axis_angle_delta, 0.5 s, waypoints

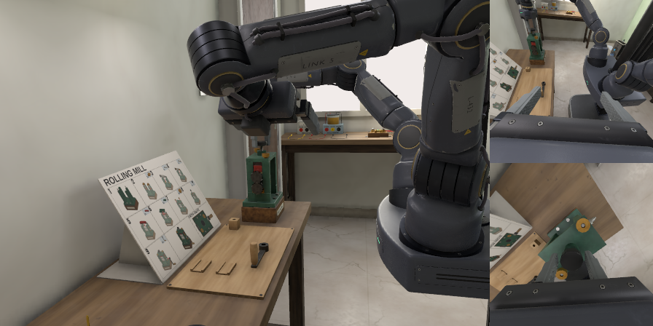R 558 -322 263, 0 -1 -100, -58 -81 1, 48. L 358 349 389, -15 -87 -47, -99 16 2, 110. Base. Camera 232 996 459, 28 -94 -19, -96 -27 -5

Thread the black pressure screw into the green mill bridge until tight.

right position: 0.0 0.0 0.0; rotation: 0.00 0.00 1.00 59.4
left position: 0.0 0.0 0.0
base: 0.0 0.0 0.0
